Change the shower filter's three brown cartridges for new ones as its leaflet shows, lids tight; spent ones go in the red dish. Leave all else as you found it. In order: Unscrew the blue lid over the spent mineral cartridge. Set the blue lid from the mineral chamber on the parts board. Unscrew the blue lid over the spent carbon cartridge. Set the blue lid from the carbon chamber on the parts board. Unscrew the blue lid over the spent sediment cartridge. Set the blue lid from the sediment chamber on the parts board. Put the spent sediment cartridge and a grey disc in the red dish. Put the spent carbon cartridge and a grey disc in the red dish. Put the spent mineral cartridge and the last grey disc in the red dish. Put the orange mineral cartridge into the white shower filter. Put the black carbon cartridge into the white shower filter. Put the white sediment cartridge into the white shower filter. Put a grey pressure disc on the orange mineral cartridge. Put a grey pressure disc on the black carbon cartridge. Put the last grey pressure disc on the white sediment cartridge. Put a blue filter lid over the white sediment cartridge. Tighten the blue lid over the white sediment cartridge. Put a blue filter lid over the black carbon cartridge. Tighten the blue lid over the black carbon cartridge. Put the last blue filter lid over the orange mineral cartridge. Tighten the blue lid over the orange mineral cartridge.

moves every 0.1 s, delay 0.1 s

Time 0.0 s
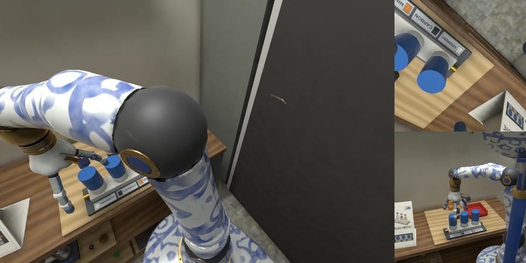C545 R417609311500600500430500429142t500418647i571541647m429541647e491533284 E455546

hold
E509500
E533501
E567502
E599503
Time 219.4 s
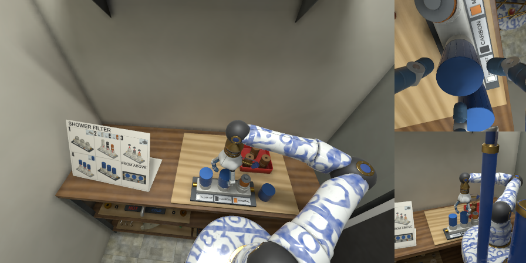C547 R532661343500600500428500431067t500458646i536521647m464521646e606606311 E505547

R500500500501443500500
R500500500501443500500e501497499
R500503500501442500500
R500506500500444500500t500503500i498498500m502499500
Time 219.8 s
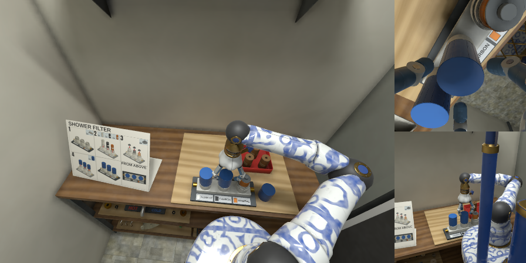C547 R532662343500600500518500402067t500458646i536521647m464521646e606609312 E505547

R500508500500452500500t500505500i496497500m504498500e501512501
R500507500501463500500e502513500
R500504499501479500500t500505500i496498500m504498500
R500501500500493500500t500505500i496498500m504498500
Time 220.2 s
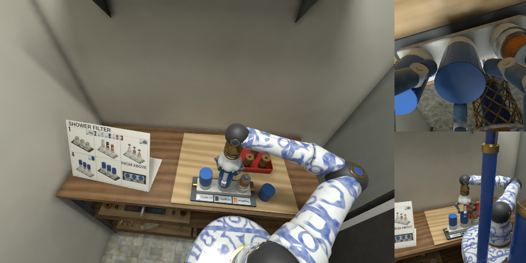C547 R532665343500600500566500425059t500463647i533519647m467519646e606612312 E505547

R500500500t500505500i496498500m504498500
Rt500499500i496498500m504498500
R500500499500503500500t500502499i498499499m502499499
R500500500500515500500t500508498i492495498m507495498
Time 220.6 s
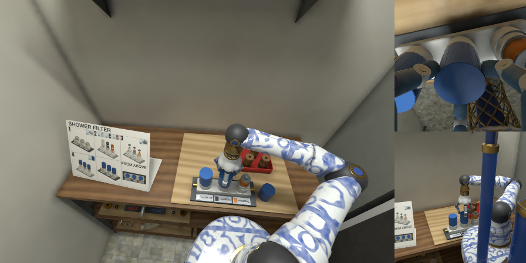C547 R532665343500600500568500426054t500465647i530517647m470518647e606613312 E505547

R500500500500530500500t500514496i486492495m513492495e499496500
R500500500500544500500t500515496i482491494m515490495
R500500500499553500500e500492499
R500499500499557500500e500493499
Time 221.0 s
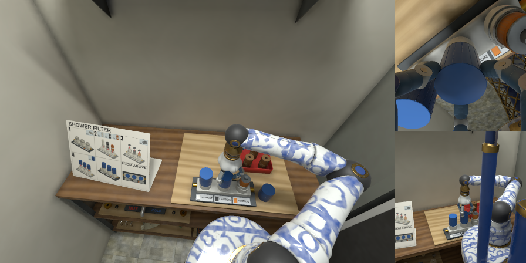C547 R532665343500600500512500401050t500467646i529516646m471517646e606610311 E505547

R500499500500558500500
R500500499500558500500t500513496e500491498
R500500500499558500500
R500499500499558500500e498491500
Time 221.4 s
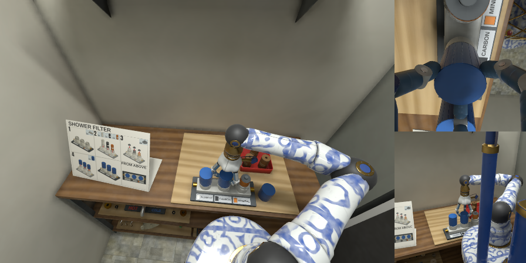C547 R532665343500600501431500428050t500467646i529517646m471517646e606605310 E505547

R499500500499557500500
R500500500499557500500e499490499
R500499500499558500500
R500499500499558500500e499489498
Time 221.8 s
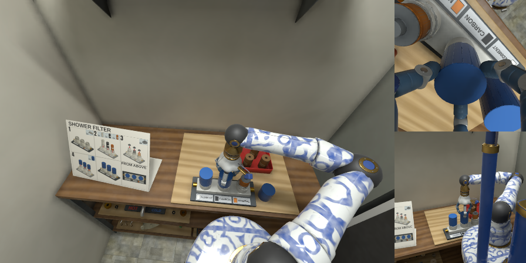C547 R532665343501600500400501506050t500467646i529517647m471517646e606600310 E505547

R500500500499558500500
R500500500500558500500e498488498
R500499500500558500500
R500499501499558501500e500488496
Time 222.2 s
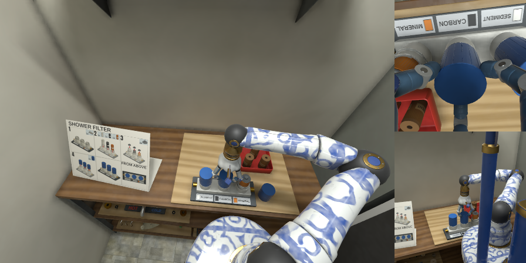C547 R532665343501600500433500574050t500467646i529517647m471517646e605596310 E504547

R500499500499557501500e498489497
R500500500500557500500e497486497
R500500500500558500500e496485497
R500499500500558501500m514489495e497485495
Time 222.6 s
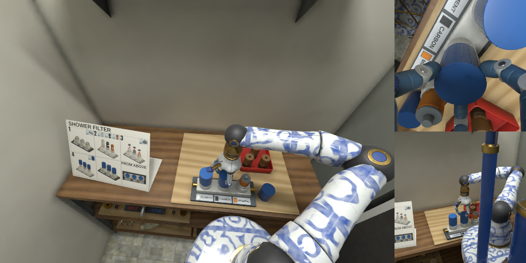C547 R532666343501600500513500599050t500467646i529516647m472518646e604590308 E505547

R500499501500556501500e496485496
R500499501499549500500i481494494m511486495
R500500501499539500500i478501494m507480495e496489498
R501499499500523500500i479507494m505474494
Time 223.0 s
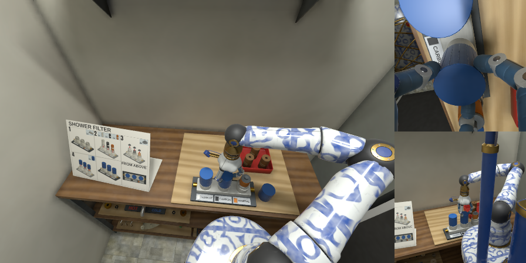C547 R532666343500600500578500562050t500467646i531505645m478526646e602583307 E505547

R502499498t500514495i479512495
Ri479514496
R502499498500503500500
hold
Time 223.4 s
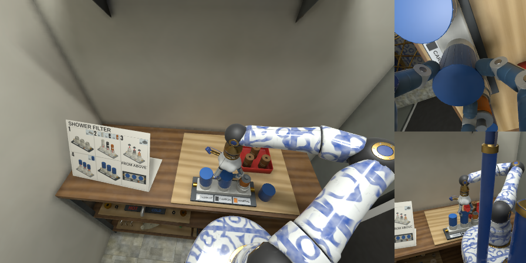C547 R532666343500600500585500553050t500465646i527514646m479527645e601582307 E504547

Rt500512497i490498497m503480497
Rt500504499i496500499m502495499
Rt500499500i501499500m499500500
Rt500499500i501500500m498500500
Rt500498500i501500500m497500500
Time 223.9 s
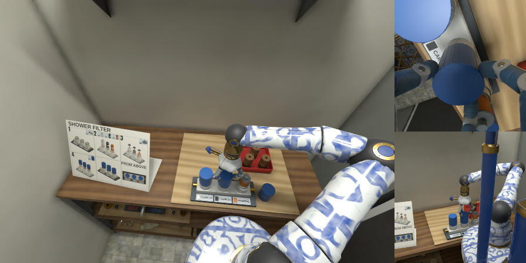C547 R532665343500600500586500552054t500464647i530515646m480528645e601582306 E505547

Rt500498500i500501500m497500500
Rt500495500i505504500m492501501
Ri506506500m489497501
Ri506506500m489495501
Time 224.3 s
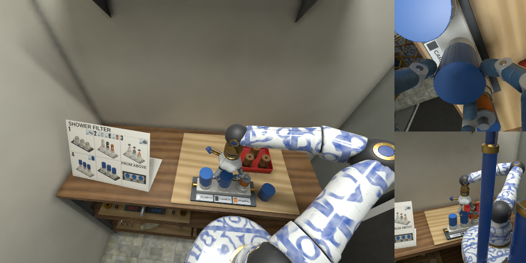C547 R532665343500600500586500551061t500460647i533517646m474529646e601582306 E505547

Ri503503500m493494501
Rm496496500
Rm498498500
hold
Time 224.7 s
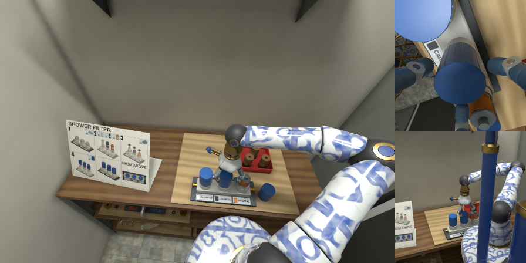C547 R532665343500600500586500551068t500458647i537521646m465522646e601582306 E505547

Rm499499500
hold
R500498500
R500492500
R500484500
R503473500e503491490
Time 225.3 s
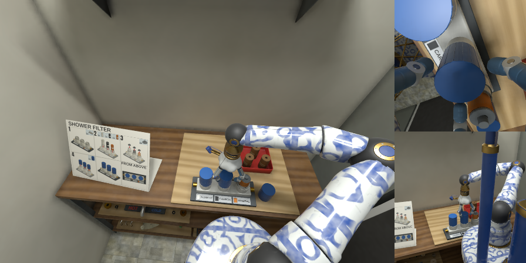C547 R532663343500600500586500551068t500458647i537521646m464521646e601580305 E505547

R509465499500497500500e506491484
R522473496500482500500e515501478
R535487494500466500500t500499500m499501500e525516473
R545501493500458500500e530527469
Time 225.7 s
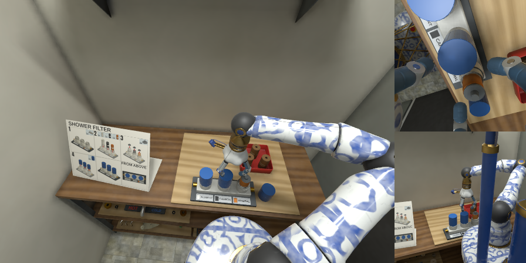C547 R537652342500600501580500561068t500458647i537521646m464521646e605578299 E505547

R550510492500455500500e530532465
R552513491500454499500e527533463
R552514491500454499500e522532463
R550518491501452499500e517532463
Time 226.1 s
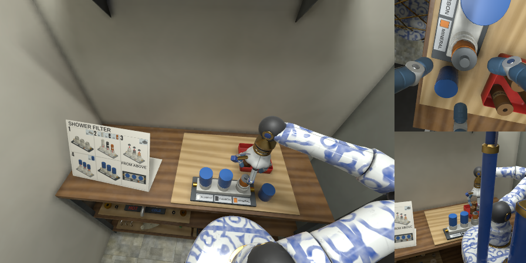C547 R557654338499600500526500597069t500457647i537521646m463522646e618592284 E505547

R546522492501451499500e513531466
R537530493500451498500e509533476
R525536496501454498500e506531483
R513531498501466499500e503521490
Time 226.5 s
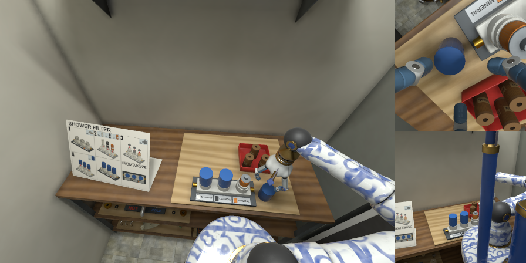C546 R576664335499600500455500589069t500457647i537521646m463522646e624606269 E505547

R505521498500479499500e500512499
R500511499500490499500
hold
hold
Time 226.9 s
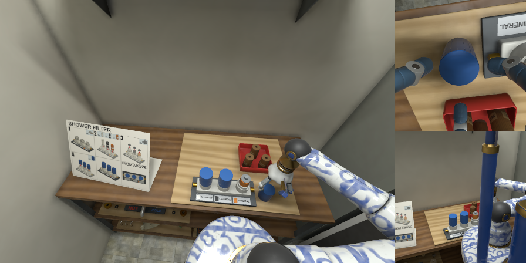C547 R580674334500600500426500567069t500457647i537521646m463522646e625613267 E505547

hold
R501504501
R502509501
R502516501
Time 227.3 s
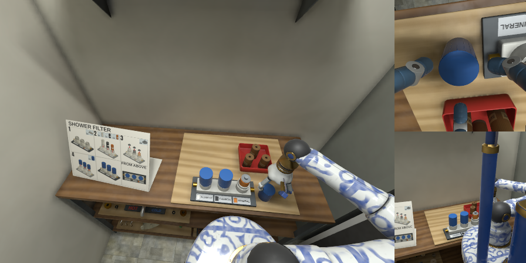C547 R580674335500600500426500567069t500457647i537521646m463522646e625613267 E505547

R501521501t500503500i498499500m502499500
R500518501t500505500i496497500m504497500
R500512500t500505500
R500506499t500505500i496497500m504497500e500506499
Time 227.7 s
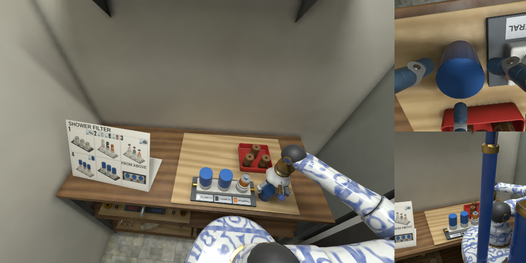C547 R580682335500600500426500568065t500460647i535521646m465521646e625616267 E505547

Rt500505500i496498500m504498500
Rt500505500i496498500m504498500
Rt500505500i496498500m504498500
Rt500502499m503499499
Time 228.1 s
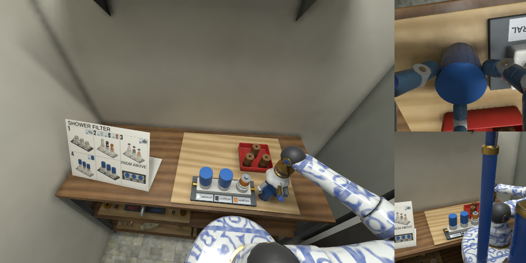C547 R581683335500600500426500568055t500466647i531518647m469518647e625617267 E505547

Rt500508497i490494497m509494497
R500499500t500513495i484490494m516490494
R500493500t500515495i481489492m518489493
R500485500t500514496i482490493m518490494
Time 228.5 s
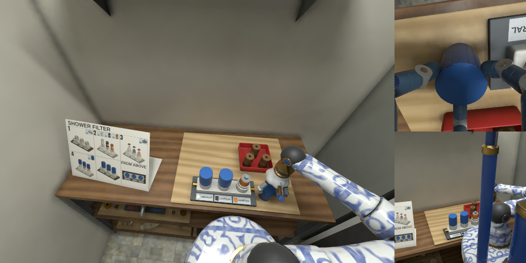C547 R581682335500600500426500568051t500467646i530517646m470517646e625617267 E505547

R499472501e499484502
R498460501500498500500i483490494e499481502
R494455501500493500500e497477506
R490456502499485500500e497478510
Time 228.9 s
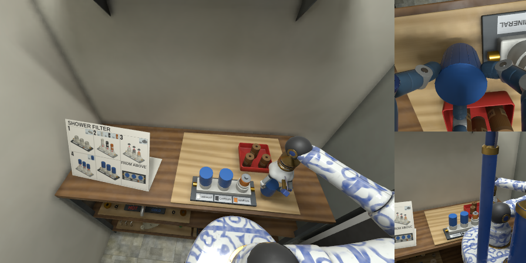C547 R580669335500600501425500566051t500468646i529517646m470517646e625611267 E504547

R486459504499470500500e496485516
R483461505500456500500e495479515
R480464505500449500500e493475516
R477466505500448500500e491473517
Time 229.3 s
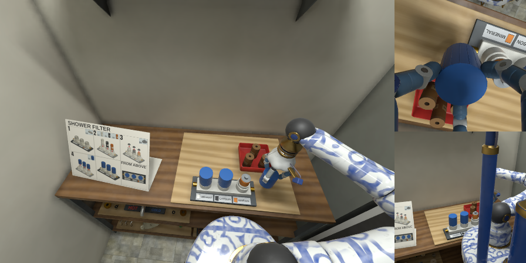C547 R573651337501600500402501520051t500468646i529517646m470517646e623601272 E505547

R476466506500449501500e489472517
R476466506500449501500e487471516
R477469505500449500500e487474515
R478473505501448500500e487479515
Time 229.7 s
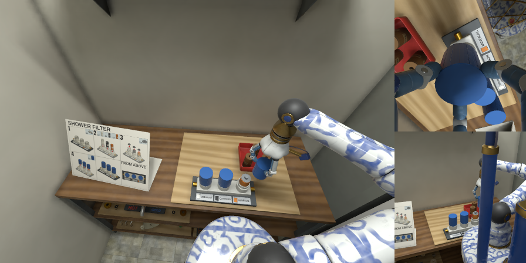C547 R563636339500600500416500445051t500468646i529517646m470517646e618589280 E505547

R481482504501449500500e490486512
R485492503500449501500e492492511
R489504503500449501500e497503511
R492515502500449500500i484489494m518491494
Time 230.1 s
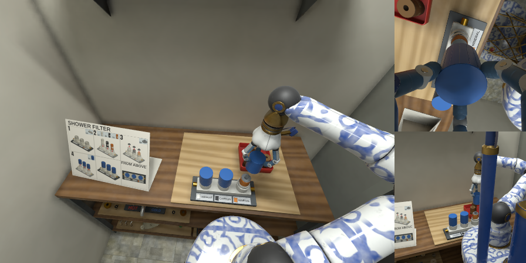C547 R555630341500600500479500402051t500468646i529517646m470517646e613582286 E505547

R495526501501450500500
R498531500501453501500
R499527500501464501500
R500518500500476500500e503521506
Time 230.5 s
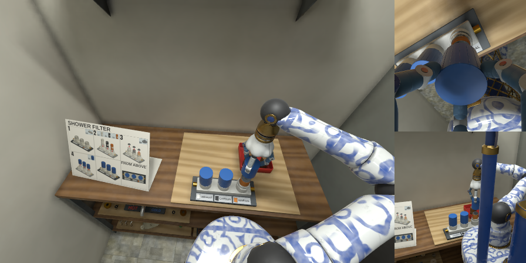C547 R553641341500600500549500413051t500468646i530517646m471517646e615593291 E505547

R500509500500488500500
hold
hold
hold
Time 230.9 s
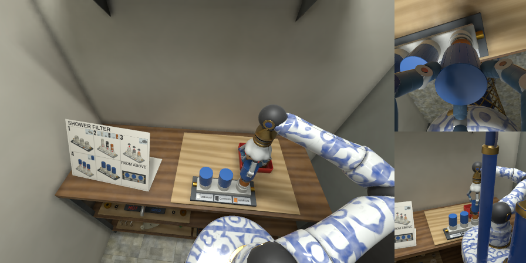C547 R553645341500600500562500422051t500468646i530517646m471517646e616599293 E505547

R500503499
R500507498
R500513499
R500517500
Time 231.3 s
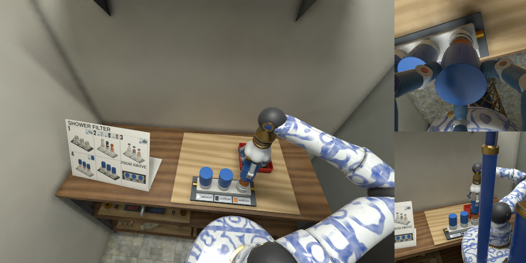C547 R553647341500600500562500422051t500468646i530517646m471517646e616600292 E505547

R500515500
R500509499
R500504499
R500501500
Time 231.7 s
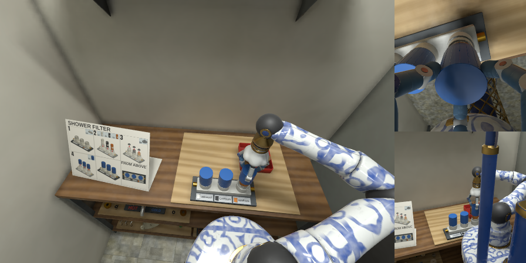C547 R553653341500600500562500422051t500468646i530517646m471517646e617602292 E505547

hold
hold
R500506501
R500513501
R500516501e501510501
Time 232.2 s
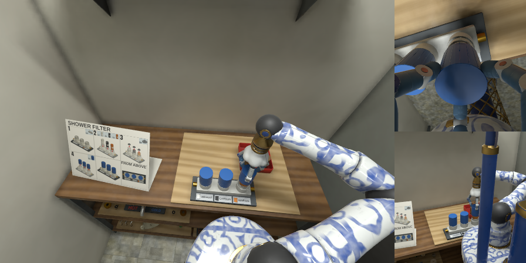C547 R553654341500600500562500422051t500468646i530517646m471517646e617603292 E505547

R500516500i482490494e501512501
R500515500
R500511500
hold
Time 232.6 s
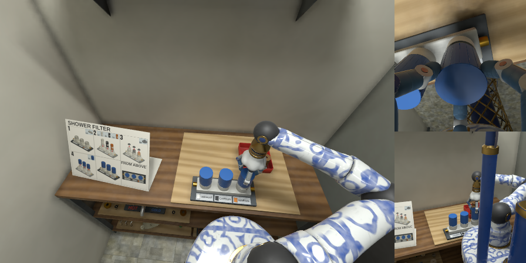C547 R553662341500600500562500422051t500468646i529517646m470517646e618608293 E505547

R501502500
hold
hold
R501502500500515500500t500512496i486491495m517492494
R501502500500531500500t500511497m516493495e500495498
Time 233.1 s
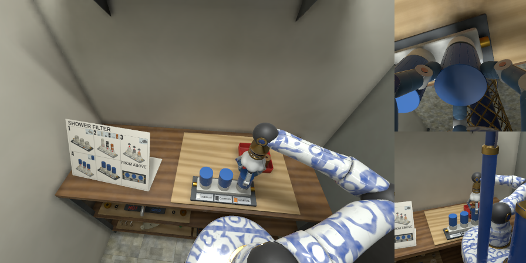C546 R553662341500600500562500422051t500468646i529517646m470517646e618608293 E505547

R501502500499544500500i487492496e500496499
R502502500499553500500t500510497i488493496m514494496
R502503500499557500500e499489497
R502502500499557500500
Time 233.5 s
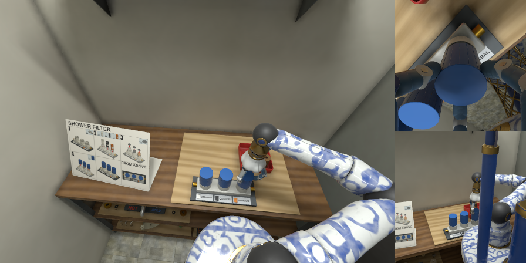C547 R553663341500600500506500400051t500467646i529517646m470517646e618604292 E505547

R501502500499558500500t500509497i489493496e499488497
R501502499499558499500e499491499
R501502499499557500500m513493496
R501502499500557500500e498486496
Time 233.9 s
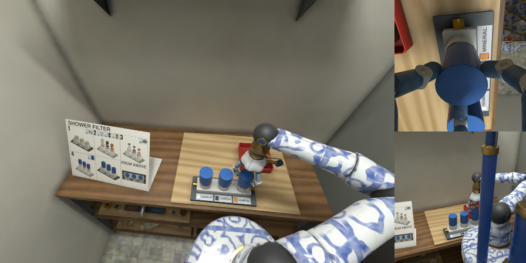C547 R553663341500600500428500431051t500468646i530517646m470518646e617599291 E505547

R501502499500558500500t500508498
R500502499499558500500m512493496e497486498
R500502499499557500500
R500502499499557500500e496486498
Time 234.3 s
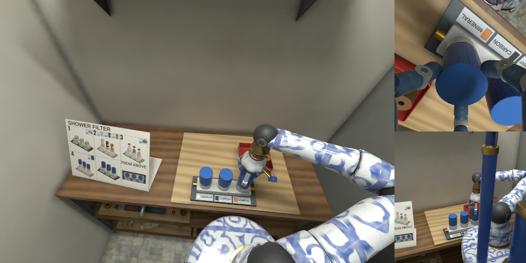C546 R553663341500600500400500510051t500468646i530517646m471518646e616592290 E505547

R500502499499558500500i487494497
R500502499499558501500e494484498
R499502500500557500500e495485498
R499502500500557500500
